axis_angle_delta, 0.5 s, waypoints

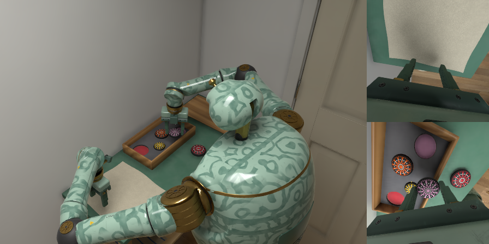R 549 -166 887, 0 1 -100, -75 -66 0, 55. L 490 276 858, 0 0 -100, -100 -9 0, 60. Base. Camera -347 676 1944, 55 -55 -63, -70 -72 1

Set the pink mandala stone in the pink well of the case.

right position: 4.9 -7.5 -1.1; rotation: -0.02 -0.03 -1.00 10.2; gripper: 4.5
left position: 0.0 0.0 0.0
base: 0.0 0.0 0.0
